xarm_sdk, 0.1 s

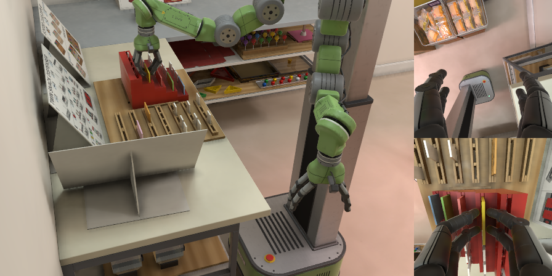R 539 -300 1005, 4 1 -100, 100 0 4, 11, tips 18 -13 147, 18 14 146, -18 14 146, -18 -13 146. L 244 506 971, 0 0 -100, 95 -32 0, 126, tips 18 74 147, 18 -74 147, -18 -74 147, -18 74 147. Base. Camera 840 1282 1872, -26 -76 -60, -95 32 2
right.set_servo_cartesian([539.3, -299.7, 1005.5, 177.9, -0.5, 90.2])
right.set_gripper_position(77)
right.move_thumb(18.4, -13.4, 146.7)
right.move_index(18.4, 14.0, 146.5)
right.move_middle(-18.4, 13.6, 146.1)
right.move_ring(-18.4, -12.9, 146.2)
left.set_servo_cartesian([244.3, 506.4, 971.0, 179.9, -0.2, 71.3])
left.set_gripper_position(850)
left.move_thumb(18.4, 74.0, 146.6)
left.move_index(18.4, -74.1, 146.5)
left.move_middle(-18.4, -74.1, 146.5)
left.move_ring(-18.4, 74.1, 146.5)
base.move(0.0, 0.0, 0.0)

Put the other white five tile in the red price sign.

right.set_servo_cartesian([539.1, -299.9, 1005.8, 177.9, -0.5, 90.2])
right.set_gripper_position(109)
right.move_thumb(18.4, -16.0, 146.8)
right.move_index(18.4, 15.9, 146.4)
right.move_middle(-18.4, 16.7, 146.5)
right.move_ring(-18.4, -15.5, 146.6)
base.move(0.1, 0.1, 0.0)
